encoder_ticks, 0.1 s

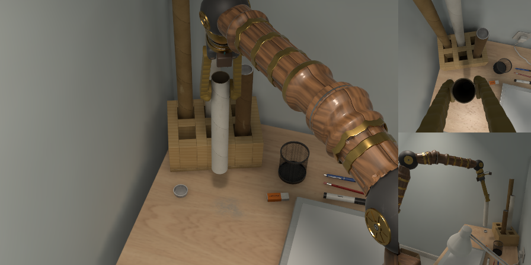R joints -44 18 80 -8 66 26, 698 597 432, 29 11 -95, 35 -94 0, 43. Camera -388 289 1521, 64 21 -74, 30 -95 -2
1549,2252,2961,1960,2794,2339,43

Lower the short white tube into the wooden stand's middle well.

1551,2257,2954,1961,2796,2337,37
